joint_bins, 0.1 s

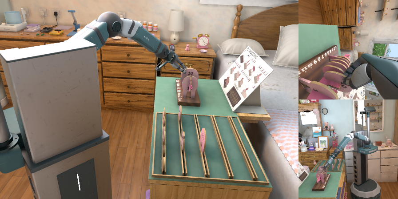R joints 85 55 69 -2 -59, 106 -794 176, -47 -55 -69, 74 -67 2, 1, tips 14 37 124, 20 53 126, 4 54 125. Torso joints 591. Base. Camera -763 207 706, 66 -57 -49, -64 -77 3

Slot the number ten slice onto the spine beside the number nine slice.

128 130 128 125 128 0 128 128 128 128 128 128 128 128 128 128 128 128 128
